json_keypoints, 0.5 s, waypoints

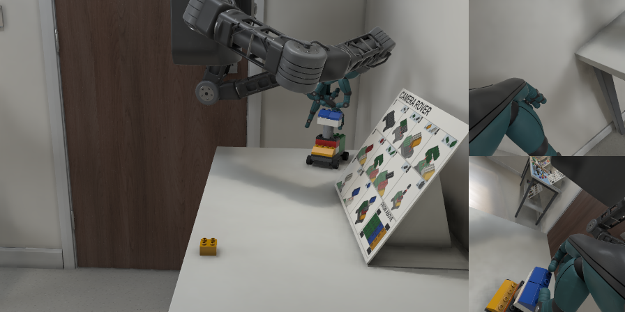R 377 -97 170, -6 0 -100, -95 30 5, 17, tips 17 24 107, 17 70 108, 6 44 75, -10 40 67. L 360 232 41, 1 0 -100, -100 0 -1, 96, tips 15 12 123, 21 -106 124, 4 -106 125, -13 -107 122. Base. Camera 359 -1556 449, -17 94 -29, 98 18 1
{"right": {"points": [383.8, -96.9, 289.8, 394.8, -102.3, 169.0, 359.3, -91.0, 171.0], "thumb": [16.9, 24.2, 106.7], "index": [16.9, 69.5, 108.0], "middle": [6.1, 43.5, 74.6], "ring": [-9.9, 40.4, 66.5]}, "left": {"points": [359.7, 231.4, 161.2, 302.4, 231.6, 40.9, 418.4, 232.0, 41.6], "thumb": [15.0, 12.0, 123.1], "index": [21.1, -105.7, 124.2], "middle": [4.0, -106.2, 125.3], "ring": [-12.6, -106.9, 121.5]}, "base": [0.0, 0.0, 0.000]}

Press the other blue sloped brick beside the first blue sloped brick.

{"right": {"points": [362.7, -91.7, 306.7, 375.7, -97.4, 186.1, 340.1, -86.1, 187.5], "thumb": [16.6, 24.3, 106.3], "index": [16.6, 70.0, 108.2], "middle": [6.1, 43.1, 74.0], "ring": [-10.0, 40.6, 65.8]}, "left": {"points": [359.7, 231.3, 160.9, 302.5, 231.5, 40.6, 418.5, 231.9, 41.3]}, "base": [0.1, 0.0, 0.000]}
